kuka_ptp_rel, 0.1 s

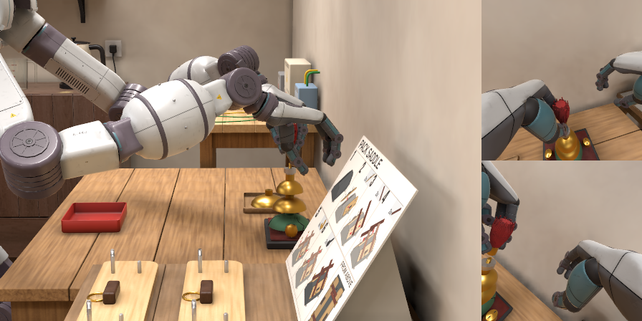R joints 55 46 -24 98 36 -53 20, 852 -360 230, 33 4 -94, 94 10 34, 41, tips 21 27 153, 34 88 155, 9 88 154. L joints 73 6 -47 86 26 -73 55, 824 -186 230, -1 -41 -91, -100 6 -1, 0, tips 21 -45 153, 24 -74 154, 9 -56 78. Torso joints 467. Base. Camera 492 -1942 590, 12 97 -22, 99 -12 0

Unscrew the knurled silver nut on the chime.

R: PTP_REL {A1 0.03, A2 -0.07, A3 -0.04, A4 0.07, A5 -0.13, A6 -0.10, A7 0.07}
L: PTP_REL {A1 0.06, A2 0.69, A3 0.48, A4 0.66, A5 0.61, A6 -0.39, A7 -0.37}
L: GRIP(0.0)
